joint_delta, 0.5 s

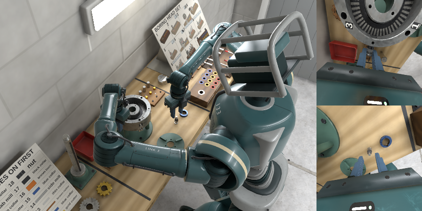R joints 82 39 -101 120 -103 79 -77, 358 -118 75, 0 1 -100, -35 -94 -1, 34. L joints 98 27 -109 87 -82 76 -32, 506 119 135, 0 1 -100, -100 0 0, 17. Torso joints 387. Base. Camera -70 725 1219, 35 -55 -76, -85 -53 0

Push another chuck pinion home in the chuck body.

R500500500501499500501500 L498485503495501501509483 B500500500
